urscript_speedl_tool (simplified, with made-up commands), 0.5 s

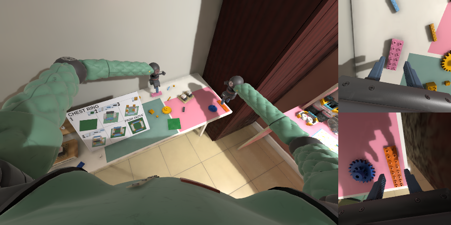R 453 792 645, 0 100 0, 90 0 43, 45. L -112 776 772, 0 100 0, 37 0 -93, 45. Base. Head 5 55. Camera 845, 0 83 56, 100 0 0

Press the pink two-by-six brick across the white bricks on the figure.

right: speedl(in_tool([0.000, 0.001, 0.001, 0.00, 0.00, 0.00]), a=5)
right: rq_move(150)
left: speedl(in_tool([-0.002, 0.000, 0.002, 0.01, 0.00, -0.01]), a=5)
left: rq_move(150)
set_base([0.000, 0.000, 0.000])
set_head([0.00, 0.00])
